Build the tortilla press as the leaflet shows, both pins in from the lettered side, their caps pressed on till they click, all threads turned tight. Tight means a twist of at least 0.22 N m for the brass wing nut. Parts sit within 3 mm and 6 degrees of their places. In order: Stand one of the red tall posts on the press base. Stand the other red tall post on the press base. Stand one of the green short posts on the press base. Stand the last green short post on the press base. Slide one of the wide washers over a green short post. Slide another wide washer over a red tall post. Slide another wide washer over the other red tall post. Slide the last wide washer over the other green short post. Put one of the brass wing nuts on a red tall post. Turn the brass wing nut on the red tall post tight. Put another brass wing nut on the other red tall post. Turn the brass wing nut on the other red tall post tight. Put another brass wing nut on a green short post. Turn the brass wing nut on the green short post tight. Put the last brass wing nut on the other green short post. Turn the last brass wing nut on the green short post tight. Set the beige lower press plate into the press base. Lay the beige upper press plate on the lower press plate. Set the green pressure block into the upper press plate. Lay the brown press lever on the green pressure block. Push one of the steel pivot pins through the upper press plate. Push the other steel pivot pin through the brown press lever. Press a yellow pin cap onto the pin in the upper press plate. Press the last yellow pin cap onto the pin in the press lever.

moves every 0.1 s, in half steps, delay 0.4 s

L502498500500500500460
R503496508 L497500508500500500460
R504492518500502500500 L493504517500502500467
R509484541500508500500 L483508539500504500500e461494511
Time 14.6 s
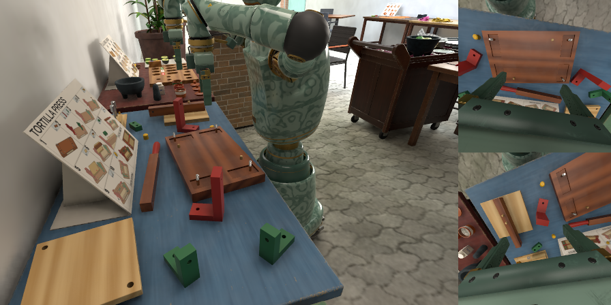C531 R449554512500600500518500402110e457507584 L479561438500600499517499401110e535517394

R511478565500514500500 L471512560500508500500
R515470590500522500500 L457516583500514500500
R519462610500532500500 L449520600500518502500
R522458624500538500500 L444524612502522502500
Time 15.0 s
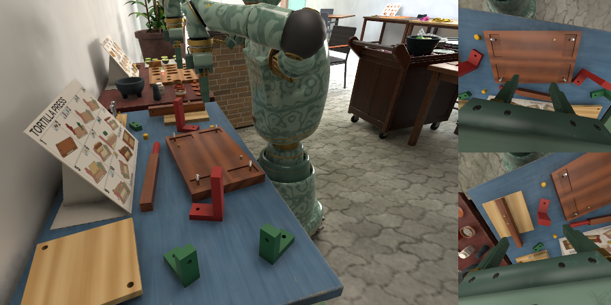C531 R450553515500600500517500401110e457506585 L477562441500600499516499401062e534516395

R523456626500542498500 L442524616502526502500
R523458626502542498500 L440524617502526502500
R521458626502540498500 L440524617502526502500
R520462614502534498500 L440524617502524502500
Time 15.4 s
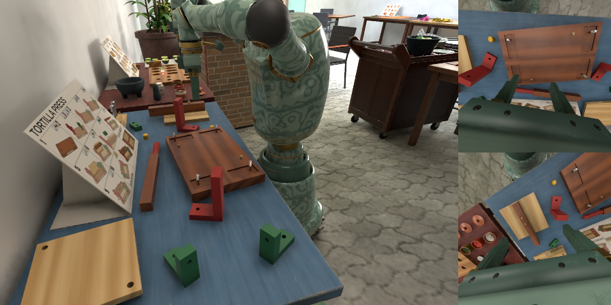C531 R453547534499600500498500400110e460504602 L468566459501600499506499400062e517511402

R520466598502526498500 L442526616502522502500
R514474573502518498500 L447526604502518502500
R510482547 L455528584502514502500
R506490525502504500500 L469528556
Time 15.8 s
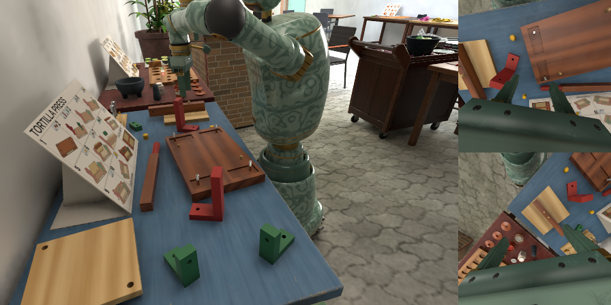C531 R457538560499600499470499405110e471504626 L456571483501600499488499401062e495509419

L486528525
L498520506502500502500
hold
hold
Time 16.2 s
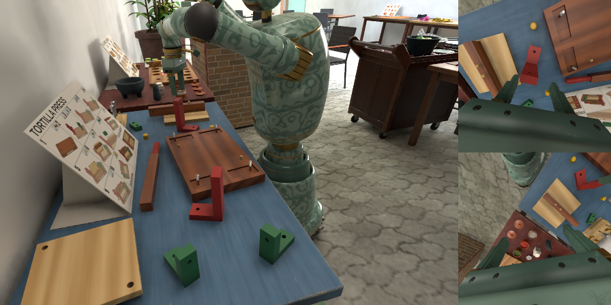C531 R460534574500600500460500409110e481505637 L445577503501600499476499403062e481512439

hold
hold
R502500500
hold
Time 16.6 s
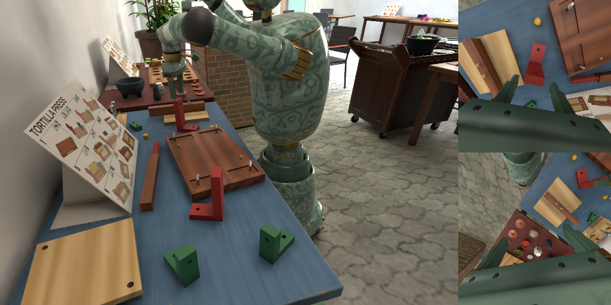C531 R460534574500600500459500409110e482505638 L444580505500600500476500403062e478515441

hold
L500502500
L498518500500502500500
L498534500
L500542502500502500500
L500540500500502500500
L502538500
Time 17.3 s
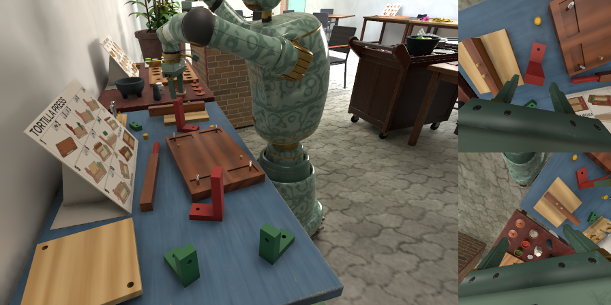C531 R460534574500600500459500409110e482505638 L444581505500600500476500403062e478515441

L502532500
L502518500
hold
hold
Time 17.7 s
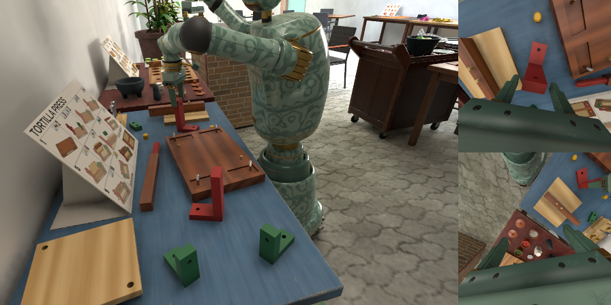C531 R460534574500600500459500409110e482505638 L444589505500600500474500403062e476520441

L500500500500500500460
L500500500500500500460
L500500500500500500460
L502498500
hold
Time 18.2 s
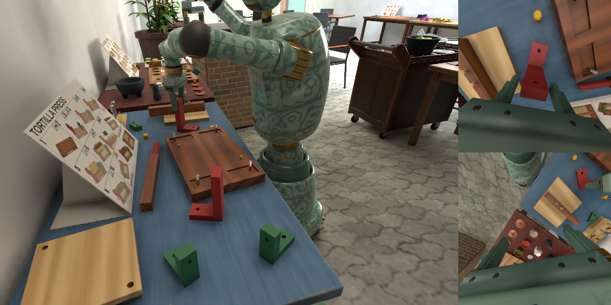C531 R460534574500600500459500409110e482505638 L444593505500600500474500403062e476523441

hold
L500500500500500500460
L500500500500500500490
L500500500500500500490
L502500500500500500490
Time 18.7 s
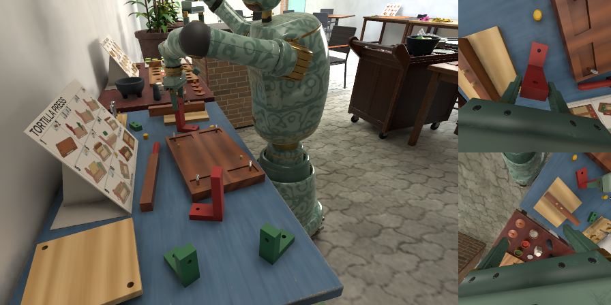C531 R460534574500600500459500409110e482505638 L444593505500600500474500403043e476523441

hold
hold
hold
hold
hold
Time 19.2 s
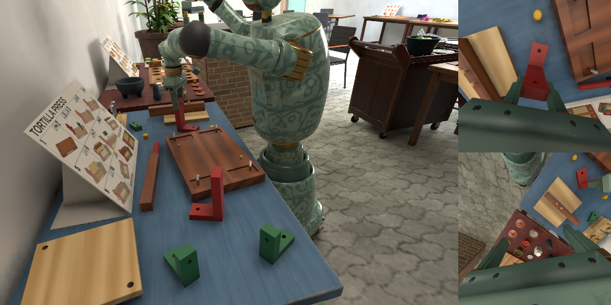C531 R460534574500600500459500409110e482505638 L444593505500600500474500403044e476523442

L500486500
L500470500
L500444500
L502422500
L500408500
L500412500
L500434500
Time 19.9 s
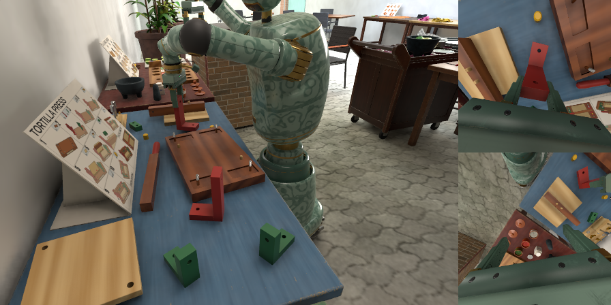C531 R460534574500600500459500409110e482505638 L444589505500600500474500403044e476521441

L500458500
L500480500
hold
L502498500
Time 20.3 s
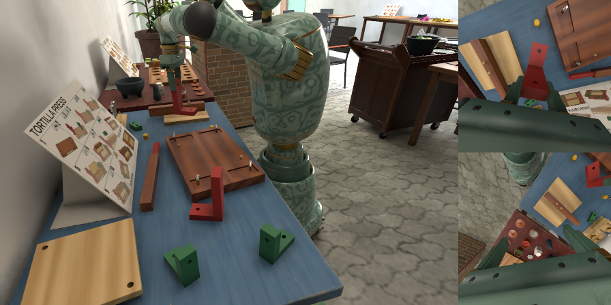C531 R460534574500600500459500409110e482505638 L444571505500600500474500403044e480512442

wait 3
B500502504
B501507517
B502513534
B503519549
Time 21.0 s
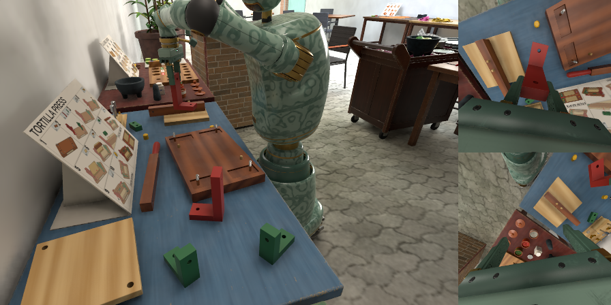C531 R460534574500600500459500409110e482505638 L444568505500600500474500403044e481509443

B504523560
B504526566
B504526565
B503523558
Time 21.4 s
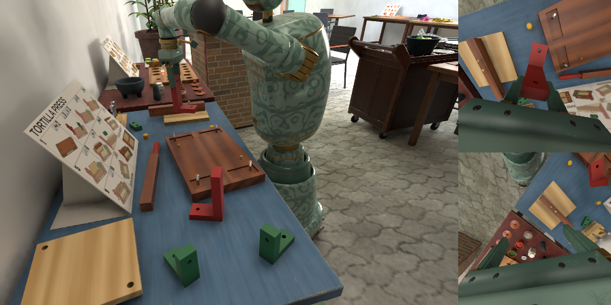C531 R457534564500600500465500406110e477505631 L446568494500600500481500402044e486509436

B503518546
B502511530
hold
hold
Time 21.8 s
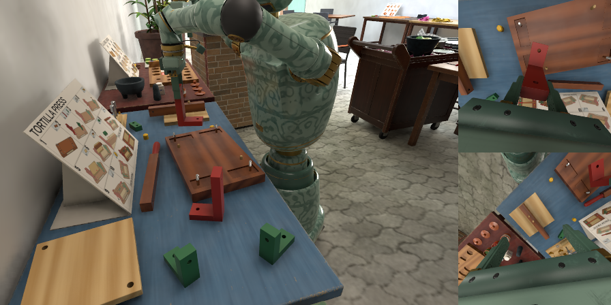C531 R453534533500600500483500401110e461505604 L455568462500600500499500400044e504509413

L500498504498500500500
hold
hold
hold
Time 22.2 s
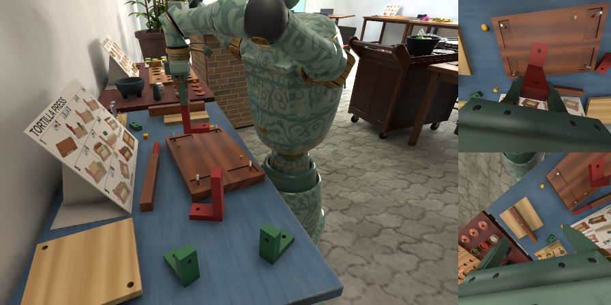C531 R454534521500600500490500400110e454505589 L461568451500600500506500400044e516509403

hold
R500502500 L500502500
R500512498e488522495 L500512498e496512498
R500526498e481540492 L500526500e493524493
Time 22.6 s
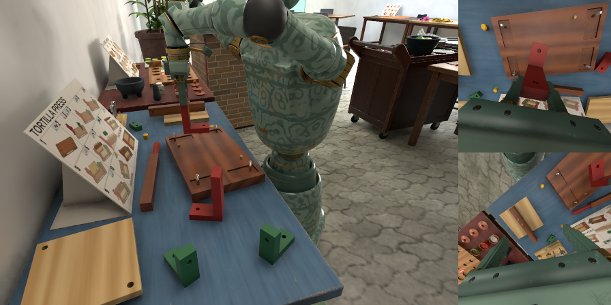C531 R454534521500600500490500400110e454505589 L460568451500600500506500400044e516509404

R498530500e481546492 L500530500e493528493
R502518502e488530497 L502516502
Re494512498 L504500502
R506496502
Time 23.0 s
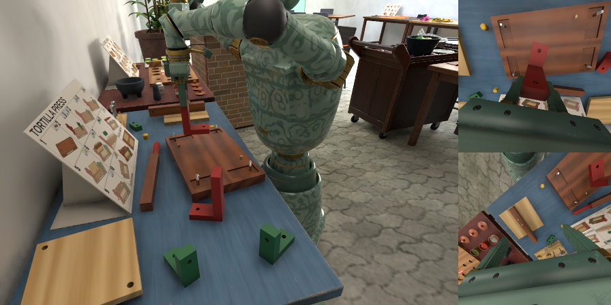C531 R454536521499600500490500400110e454507589 L460570451500600500506500400044e515510404

hold
hold
hold
L511498493
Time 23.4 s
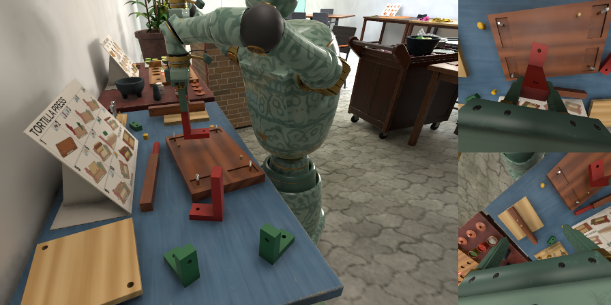C531 R454539522499600500490500400110e451513588 L460573451500600500506500400044e514513403

L519496484500498500500
L533496467500494500500
L546494452500490500500
L564492435500484500500
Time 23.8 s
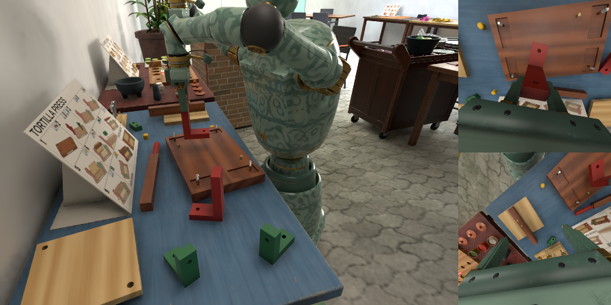C531 R453539522499600500490500400110e451513588 L460573451500600500506500400044e514513403

L577492422500478498500
L585490415500474498500
L588490411500474498500
L586490413500476498500
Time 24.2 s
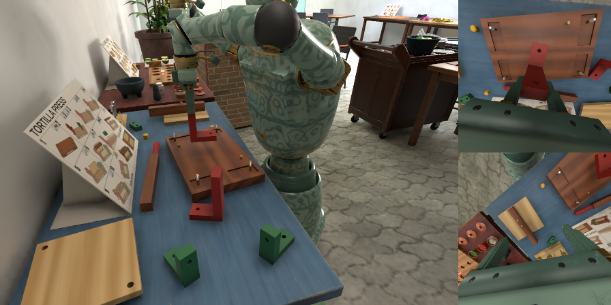C531 R453539522500600500490500400110e451513588 L468572443500600500511500401044e521512396

L581494417500478498500
L568502431500484498500
L550512450498492498500
L528520472498496498500
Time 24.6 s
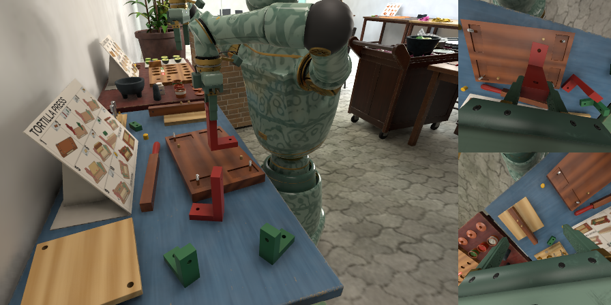C531 R453539522500600500490500400110e451513588 L485571425499600500529500404044e541512383

L511520491
L502512498
hold
hold
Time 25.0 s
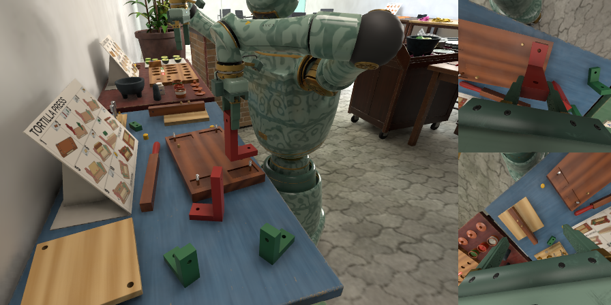C531 R454539521500600500490500400110e451513588 L498572412500600500538500407044e560517376

hold
hold
hold
hold
hold
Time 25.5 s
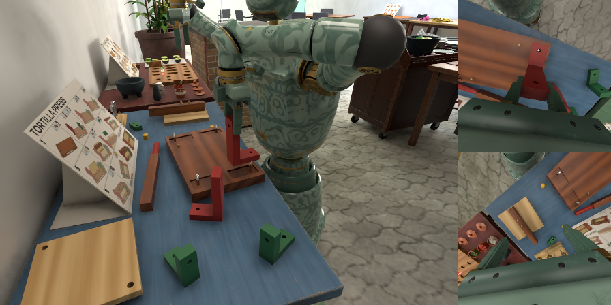C531 R453539522499600500490500400110e451513588 L498574411500600500538500408044e561518375

hold
L502498500
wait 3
L502502500
L502506500
L500508500500500502500
L500510500
L502510502
L502510500
L502510498502500502500
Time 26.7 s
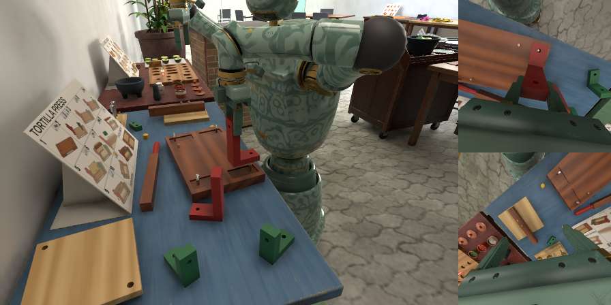C531 R454539522499600500490500400110e451513588 L498575411500600500538500408044e561519375

L502510498
L504508498502500502500
L504508500502500502500
L504508500502500504500
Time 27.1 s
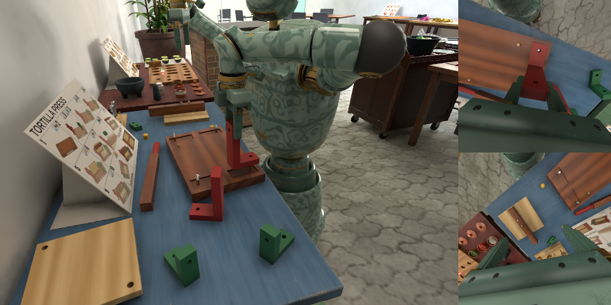C531 R453539522499600500490500400110e451513588 L498578411499600500538500408044e561520374

L504510498
L502510498502500502500
L502510500
L500508502
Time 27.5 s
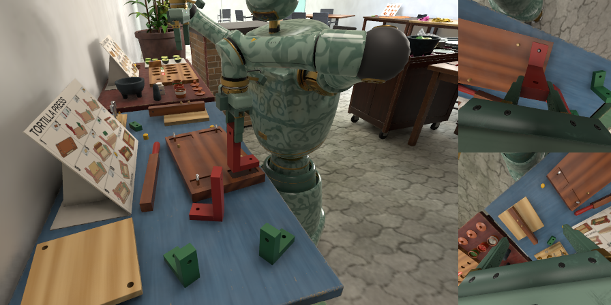C531 R453539522499600500490500400110e451513588 L499580411497600501538502408044e563523373

L500508502
L500508500
L502506500
L504502498
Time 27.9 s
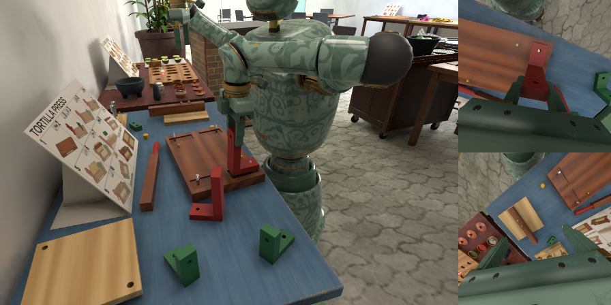C531 R453539522499600500490500400110e451513588 L499583410496600502538504408044e564525372

L506500499
L506502499
L504504500498502498500
L500508502497502494500
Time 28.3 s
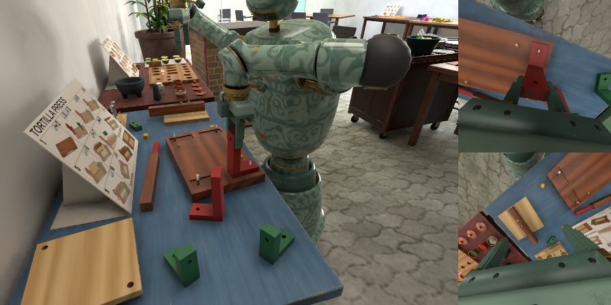C531 R453539522499600500490500400110e451513588 L499584410496600502538504408044e564525372

L498508504
L498508504497500494500
L498508504496500496500
L498506504
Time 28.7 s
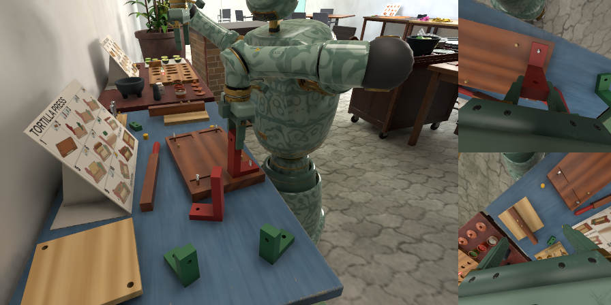C531 R453539522499600500490500400110e451513588 L499585410495600502538504408044e565526372

hold
hold
L502498500500500500500
hold
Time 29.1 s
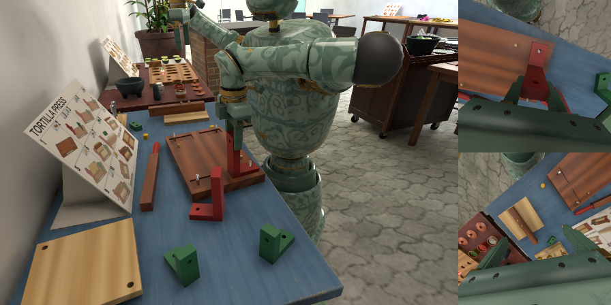C531 R453539522499600500490500400110e451513588 L498586411500600500538500408044e560525373

hold
hold
hold
L500500500500500500514
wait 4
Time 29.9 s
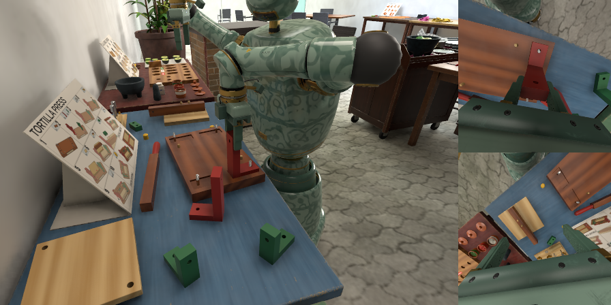C531 R454539522499600500490500400110e451513588 L498586411500600500538500408044e560524373

hold
L502492500
L502482500
L502460500
L499440494500502500500
L491430469500510500500
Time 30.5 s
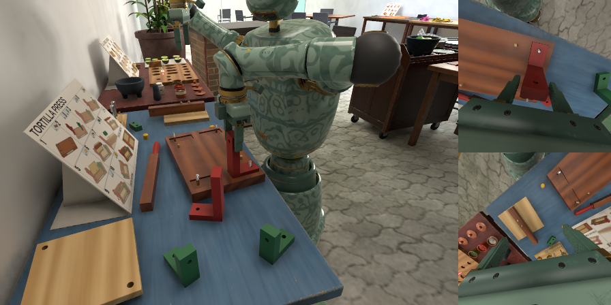C531 R454539522499600500490500400110e451513588 L498586411500600500538500408058e559524373

L483436440500522500505
L475464414500538500500
L471494395498550500500
L469510387498552500500
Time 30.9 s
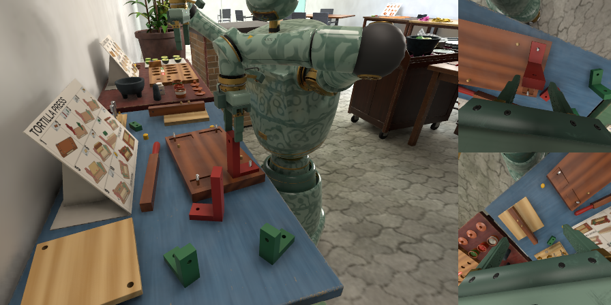C531 R454539522499600500490500400110e451513588 L498577410500600500537500407058e561521374

L471514393498546500500
L478530422498530500500
L488546455498516500500
L494544481
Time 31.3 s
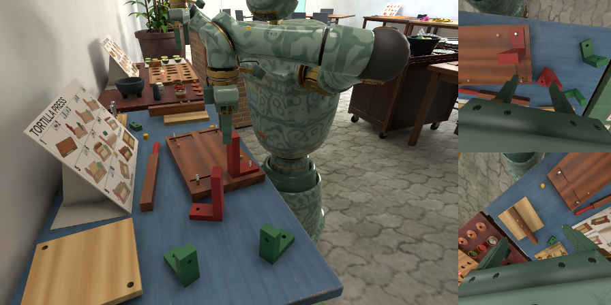C531 R454539522499600500490500400110e451513588 L492571391500600501509501400063e563523373

L499532494
L500516500
hold
hold
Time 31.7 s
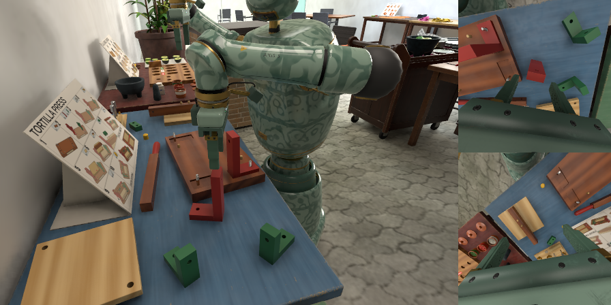C531 R453539522499600500490500400110e451513588 L488577377500600501489501401063e560530371

hold
hold
hold
hold
L502516500
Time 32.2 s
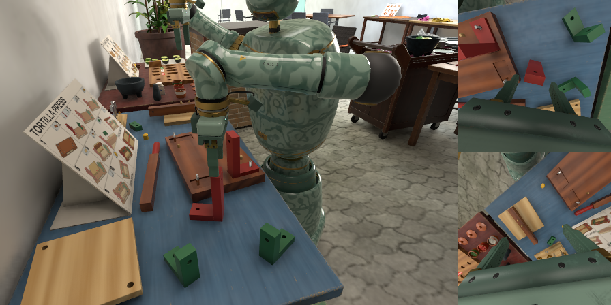C531 R454539522499600500490500400110e451513588 L488580377500600500489500401063e560532370

L502532500500502500500
L502542500
L500542502
L500536502
L500530500
L502518500
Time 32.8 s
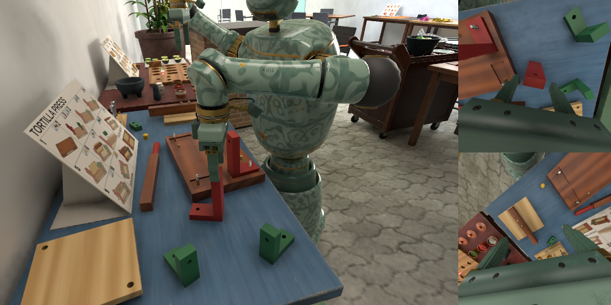C531 R454539522499600500490500400110e451513588 L488585377500600500488500401063e560533370

hold
hold
hold
L500500500500500500460
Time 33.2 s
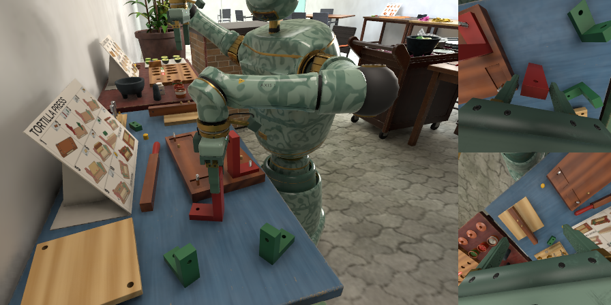C531 R453539522499600500490500400110e451513588 L488593377500600500488500401063e560537369

L500500500500500500460
L500498502500500500460
L502498502500500500490
L502498500500500500490
L502498500500500500490
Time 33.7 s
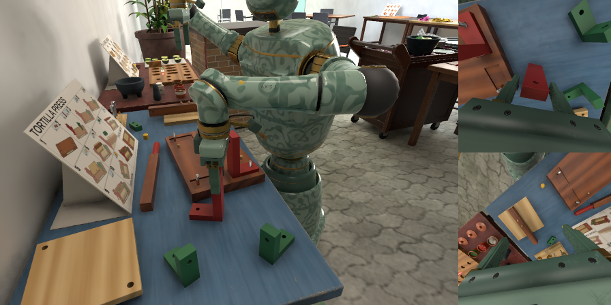C531 R454539522499600500490500400110e451513588 L488593377500600500488500401045e561538369

hold
hold
hold
hold
L502488500
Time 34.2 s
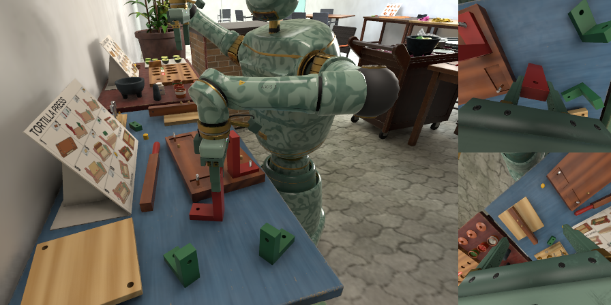C531 R454539522499600500490500400110e451513588 L488593377500600500489500401044e561538369

L502474500
L502452502
L499432510500494500500
L497424538500476500500
L492428572500458500500
L490448599500444500500
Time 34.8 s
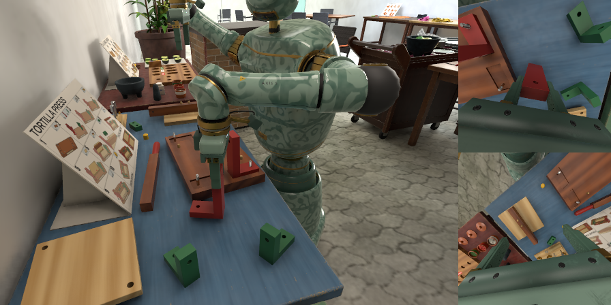C531 R453539521499600500490500400110e451513588 L488589377500600500489500401044e561537369

L491470610500442500500e470440526
L494490598500454500500
L496500576502472500500
L496512542502488500500
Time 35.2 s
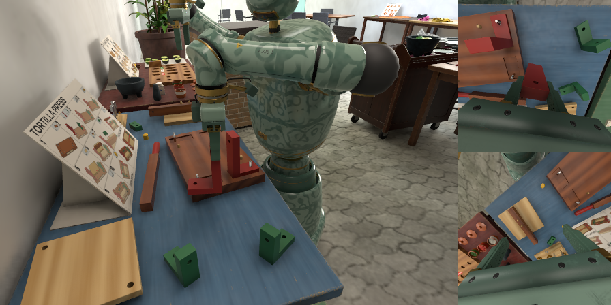C531 R454539522499600500490500400110e451513588 L487575387500600500510500400044e559528372

L499518516
L500514502
hold
hold
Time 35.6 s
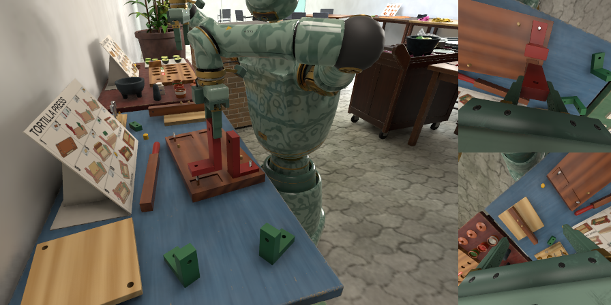C531 R453539522499600500490500400110e451513588 L486573405500600499537499407044e553519376

hold
hold
hold
hold
L502500502
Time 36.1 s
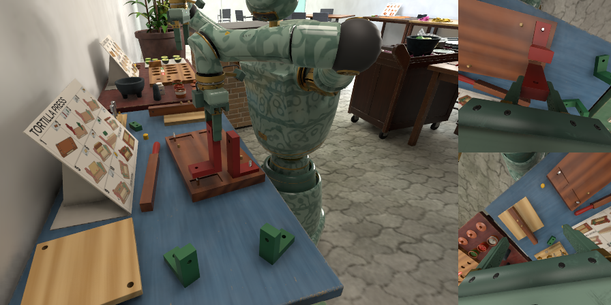C531 R453539522499600500490500400110e451513588 L485576406500600500538500407044e552519376

L502502502500498502500
L502504502
L502506500
L502510502
L500510502498500498500
L498510502
L498508502498500498500
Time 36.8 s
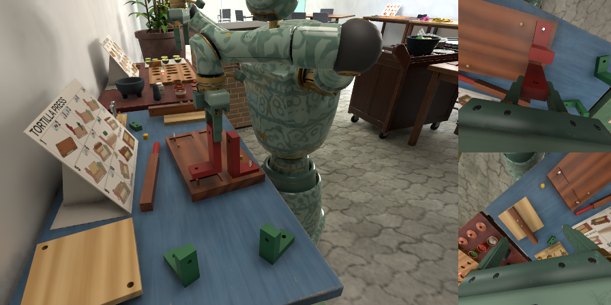C531 R454539522499600500490500400110e451513588 L486577406499600499538500408044e552520376

L500510502498500498500
L500510502496500496500
L500510504
L500508502498500498500
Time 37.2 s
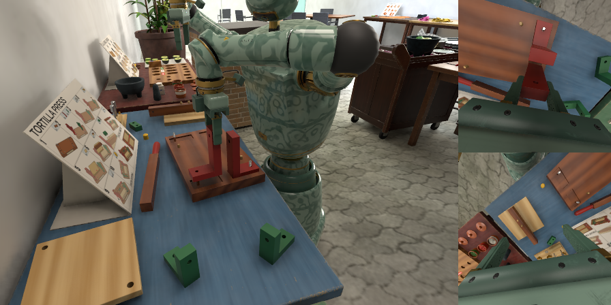C531 R453539522499600500490500400110e451513588 L485579406501600499538498408044e551520376

L500508502
L502510500
L504510500
L502508500
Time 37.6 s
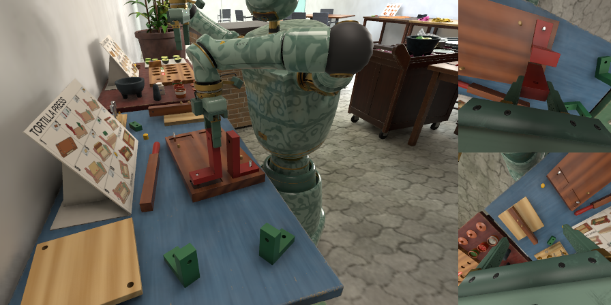C531 R453539522499600500490500400110e451513588 L485582406503600497538496408044e549521376

L500504500
L498502502
L496500504
L498502502
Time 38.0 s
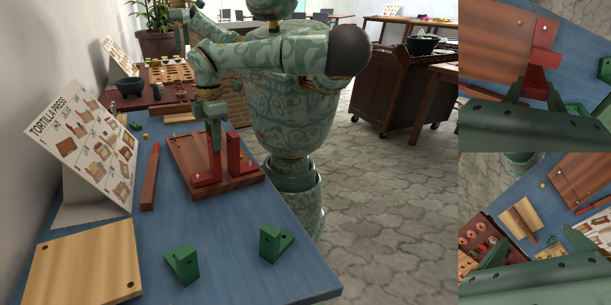C531 R453539522499600500490500400110e451513588 L485584406503600497538496408044e548522376

L500504500502500502500
L504504498504500504500
L506504499504500504500
L506506499504500504500
